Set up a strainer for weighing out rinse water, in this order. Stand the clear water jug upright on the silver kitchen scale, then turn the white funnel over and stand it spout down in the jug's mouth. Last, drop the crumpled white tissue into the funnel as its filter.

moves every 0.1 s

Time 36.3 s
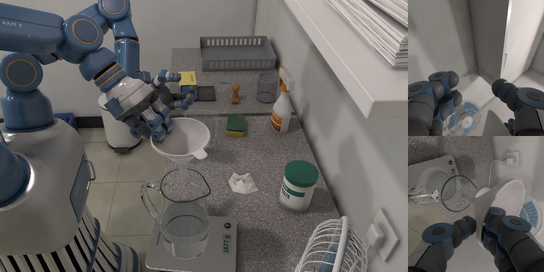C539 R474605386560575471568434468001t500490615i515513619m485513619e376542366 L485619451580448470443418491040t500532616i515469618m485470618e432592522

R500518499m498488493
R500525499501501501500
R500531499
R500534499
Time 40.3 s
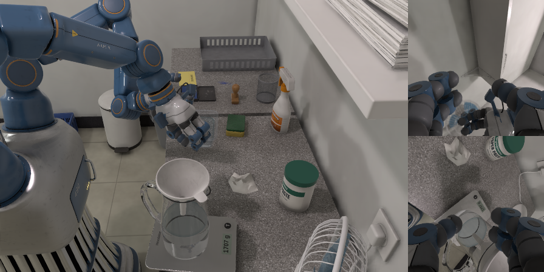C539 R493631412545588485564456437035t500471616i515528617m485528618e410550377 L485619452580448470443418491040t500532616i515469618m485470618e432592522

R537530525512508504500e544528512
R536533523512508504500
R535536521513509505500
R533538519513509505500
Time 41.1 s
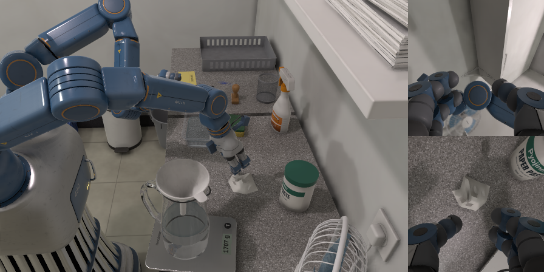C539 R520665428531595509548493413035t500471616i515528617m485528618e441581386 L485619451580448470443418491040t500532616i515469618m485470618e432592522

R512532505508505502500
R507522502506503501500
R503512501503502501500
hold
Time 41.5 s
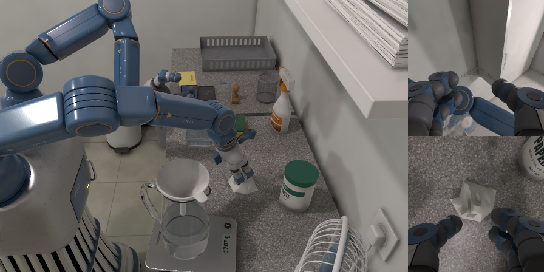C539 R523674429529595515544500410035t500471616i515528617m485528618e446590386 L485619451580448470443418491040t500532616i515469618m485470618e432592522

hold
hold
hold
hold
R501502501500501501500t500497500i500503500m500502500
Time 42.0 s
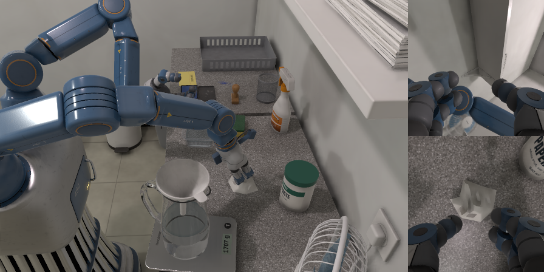C539 R523674429529595514544500410035t500471616i515528617m485528618e446590386 L485619452580448470443418491040t500532616i515469618m485470618e432592522

R502505502499503503500t500492500i500508500m500508500
R504509503497505506500t500486500i500513500m500513500
R505512504495506508500t500484500i500516500m500516500
R506515505495507510500
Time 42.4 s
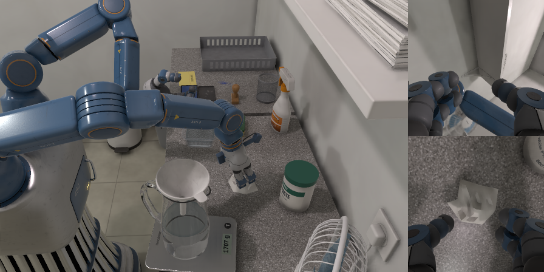C539 R525678431520598508537500407059t500458616i515540618m485540618e449597392 L485619452580448470443418491040t500532616i515469618m485470618e432592522

R507517505495508510500
R505518504495507508500
R503516502496505506500
R502512501498503503500
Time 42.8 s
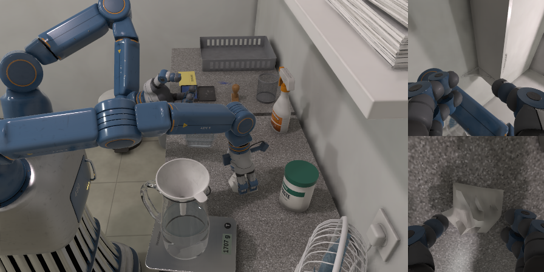C539 R527686432509600501528498404070t500453616i515545618m485545618e451615405 L485619452580448470443418491040t500532616i515469618m485470618e432592522

R501510500
R500507500
R500504500500500500500
R500502500
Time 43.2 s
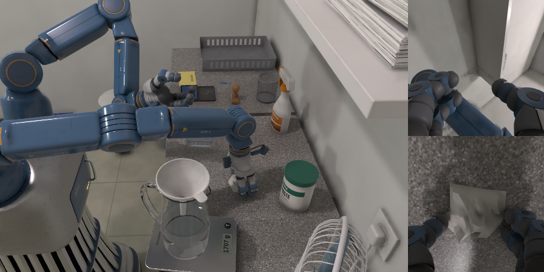C539 R527688432509600500528498404070t500453616i515546617m485545618e451619407 L485619452580448470443418491040t500532616i515469618m485470618e432592522

hold
hold
Rt500505500i500495500m500495500
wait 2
Rt500505500i500495500m500495500
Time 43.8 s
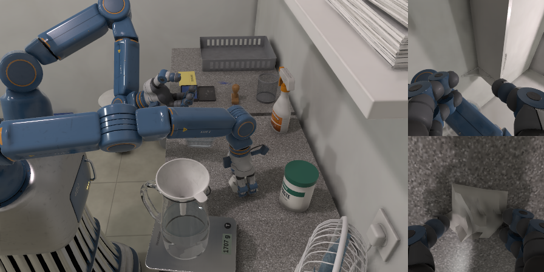C539 R528688432509600500528498404065t500455616i515542618m485543618e451620407 L485619452580448470443418491040t500532616i515469618m485470618e432592522

R500502500t500505500i500495500m500495500
Rt500505500i500495500m500495500
Rt500505500i500495500m500495500
Rt500505500i500495500m500495500
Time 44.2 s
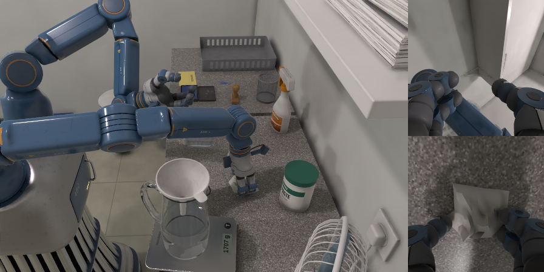C539 R528688432509600501528498404057t500458616i515537618m485539618e451620408 L485619452580448470443418491040t500532616i515469618m485470618e432592522

Rt500505500i500495500m500495500
Rt500505500i500495500m500495500
Rt500505500i500494500m500494500
Rt500505500i500494500m500494500
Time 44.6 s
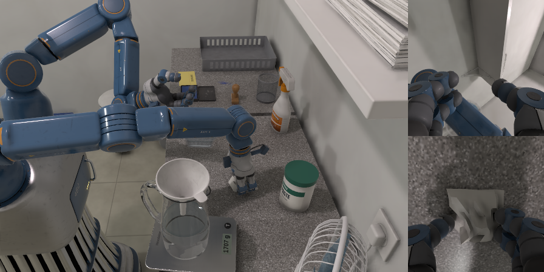C539 R528688433509600501528498404049t500461616i515532618m485534618e451620408 L485619452580448470443418491040t500532616i515469618m485470618e432592522

Rt500505500i500494500m500494500
Rt500506500i500494500m500494500
Ri500494500m500494500
Rt500506500i500494500m500494500
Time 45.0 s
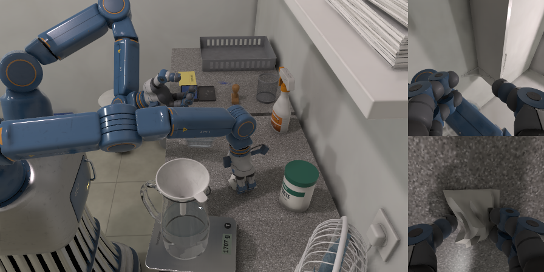C539 R527688433509600501528499404039t500465616i515526618m485528618e451620408 L485619452580448470443418491040t500532616i515469618m485470618e432592522

Rt500506500i500494500m500494500
Rt500506500i500494500m500494500
Rt500506500i500494500m500494500
Rt500506499i500494499m500494499
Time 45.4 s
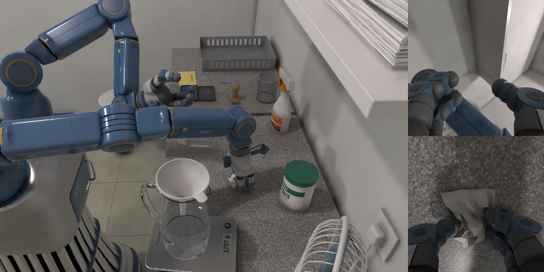C539 R528688433509600501528498404029t500470616i515520618m485523618e451620407 L485619452580448470443418491040t500532616i515469618m485470618e432592522

Rt500506499i500494499m500494499
Rt500506499i500493500m500494499
Rt500505500i500494502m500495500
Rt500505500i500493502m500495500
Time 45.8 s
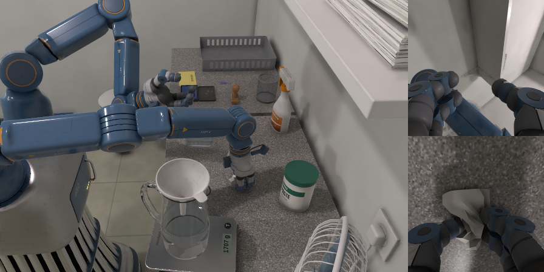C539 R528688432509600501528498404017t500476616i515514619m485517617e451620408 L485619452580448470443418491040t500532616i515469618m485470618e432592522

Rt500504500i500493500m500495501
Rt500505500i500494499m500494503
Rt500505500i500495499m500494502
Rt500505500m500494500
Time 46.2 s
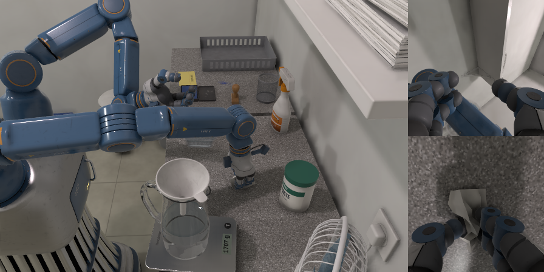C539 R528687432509600500528498404006t500480616i515508619m485510620e451620408 L485619451580448470443418491040t500532616i515469618m485470618e432592522

Rt500505500m500496499
Rt500505500
Rt500505500i500502501
Rt500505500
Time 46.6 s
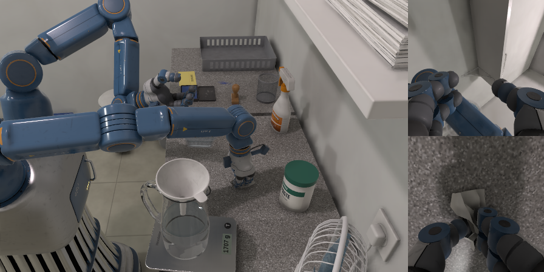C539 R528688432509600500528497404000t500486616i515506619m485506619e451620408 L485619451580448470443418491040t500532616i515469618m485470618e432592522

Rt500505500m500499500
Rt500505500
Rt500506500m500504502
Rt500506500
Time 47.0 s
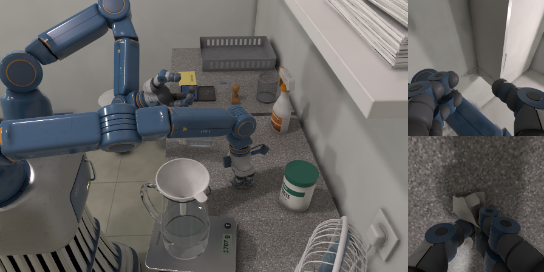C539 R528688432509600500528497404000t500490617i515509620m485506619e451620408 L485619452580448470443418491040t500532616i515469618m485470618e432592522

Rt500505499m500496498
Rt500504496i500497498m500493496
Rt500506494i500494497m500490494
Rt500507494i500493497m500490494
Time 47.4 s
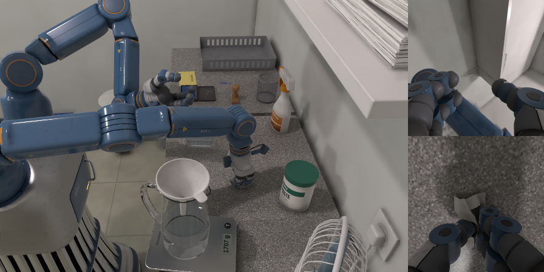C539 R528688432509600500528497404000t500491617i515508619m485506619e451620408 L485619452580448470443418491040t500532616i515469618m485470618e432592522

R499501500
R499496501501500500500
R500486499501500499500
R500475497501501498500
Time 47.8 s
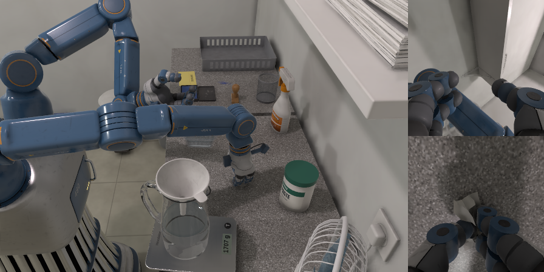C539 R528686432509600501528498404000t500491616i516506619m483505618e451617406 L485619452580448470443418491040t500532616i515469618m485470618e432592522

R498465494501502498500
R496457491501503498500e498462481
R495452487501504497500e495458478
R494449484501505497500e490457478
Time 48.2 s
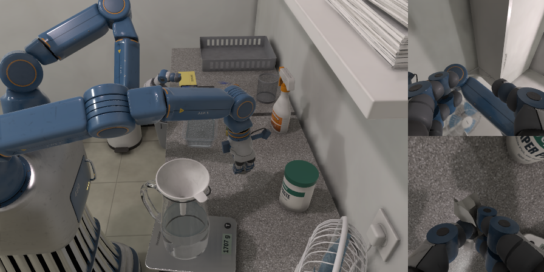C539 R527671429512599501524498403000t500491616i516506619m483505618e449600398 L485619452580448470443418491040t500532616i515469618m485470618e432592522

R491448481501506497500e486456477
R488450479500505497500e482458476
R485452476500505496500
R483454473501505496500
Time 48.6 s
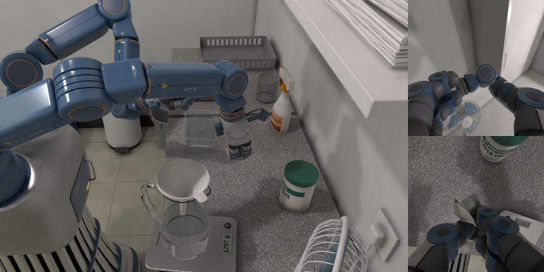C539 R521646419519598501516498401000t500491616i516506619m483505618e441580387 L485619452580448470443418491040t500532616i515469618m485470618e432592522

R481456471501505497500
R479459470501505497500
R477462468501505497500
R474464466501506497500
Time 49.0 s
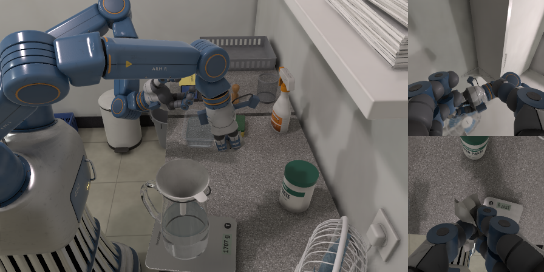C539 R512628406524597501508499400000t500491616i516506619m483505618e428564376 L485619452580448470443418491040t500532616i515469618m485470618e432592522

R472469464500506497500
R470474464500505497500
R468483464501505497500
R467493465501505497500
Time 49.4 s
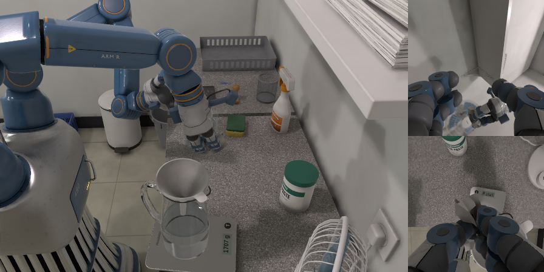C539 R499617390530596499499500400000t500492616i516506619m483505618e410553368 L485619452580448470443418491040t500532616i515469618m485470618e432592522

R470504470501504497500
R476514477500503498500
R483519485500502499500
R491520492500501499500
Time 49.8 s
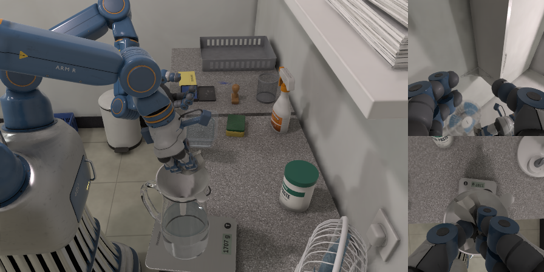C539 R488622380533594499494501400000t500492616i516506619m483505618e398548364 L485619452580448470443418491040t500532616i515469618m485470618e432592522

R496517497
R499512499
R500506500
R500502500
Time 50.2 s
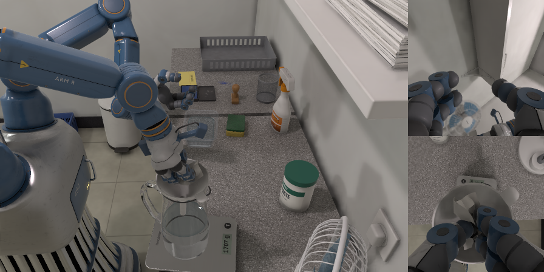C539 R487627379534594499494501400000t500492616i516506619m483505618e398549363 L485619452580448470443418491040t500532616i515469618m485470618e432592522

hold
hold
Rt500504496i499499499m502495497
Rt500493500i499509502m502507501
Rt500483501i499518500m502519502
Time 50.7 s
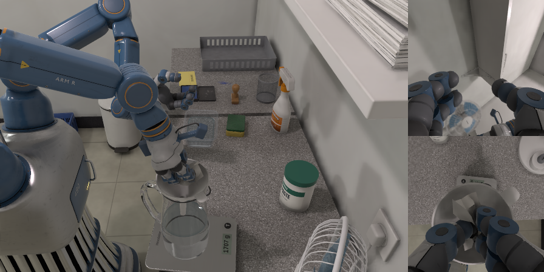C539 R487627379534594498494500400000t500491615i516506619m483504618e398549363 L485619452580448470443418491040t500532616i515469618m485470618e432592522

Rt500478501i499524499m502525500
Rt500481500m501523499
Rm500516499
Ri500510499
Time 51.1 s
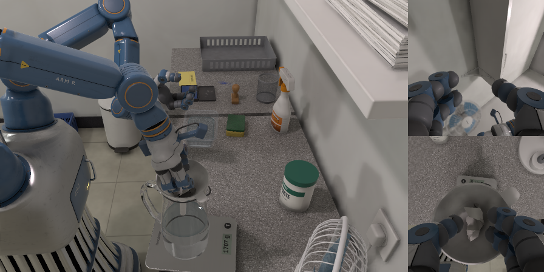C539 R487627379534594498494500400032t500471616i516525618m485526617e398549363 L485619452580448470443418491040t500532616i515469618m485470618e432592522

hold
hold
hold
R499498500
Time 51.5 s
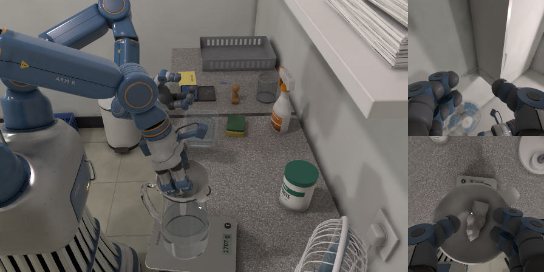C539 R487627379534594498494500400039t500468616i516530617m485530618e398549363 L485619452580448470443418491040t500532616i515469618m485470618e432592522

R499494500
R500486500
R500478501
R499471501
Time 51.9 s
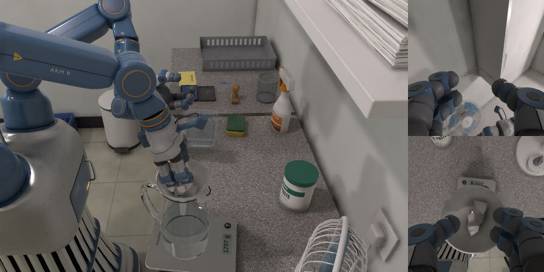C539 R487620379533594498494500400039t500468616i516530617m485530618e396548363 L485619452580448470443418491040t500532616i515469618m485470618e432592522

R498464501
R497461501
R497463502
R497470502
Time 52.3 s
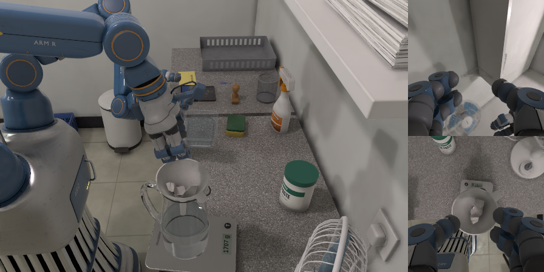C539 R486604380534594498494501400039t500468616i516530617m485530618e392546365 L485619452580448470443418491040t500532616i515469618m485470618e432592522

R498480501
R499488500
hold
hold
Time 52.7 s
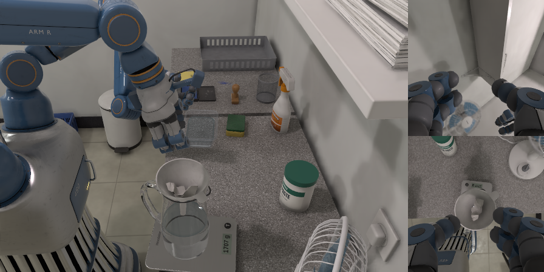C539 R486600380534594498494500400039t500468616i516530617m485530618e392546365 L485619452580448470443418491040t500532616i515469618m485470618e432592522

hold
hold
hold
hold
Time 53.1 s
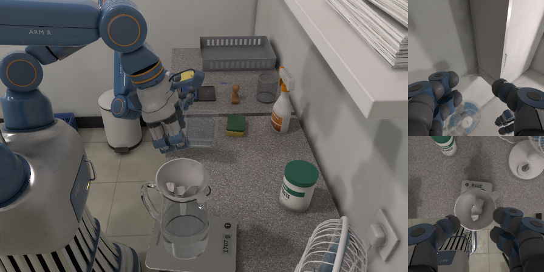C539 R486600380534594498494500400039t500468616i516530617m485530618e392546365 L485619452580448470443418491040t500532616i515469618m485470618e432592522

hold
hold
hold
hold
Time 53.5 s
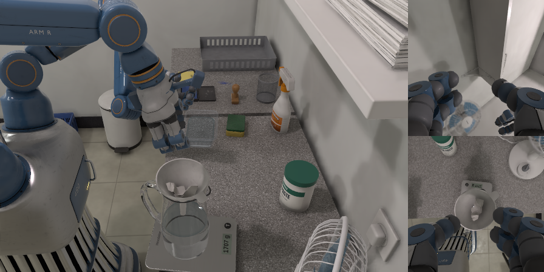C539 R486600380534594498494500400039t500468616i516530617m485530618e392546365 L485619452580448470443418491040t500532616i515469618m485470618e432592522

done
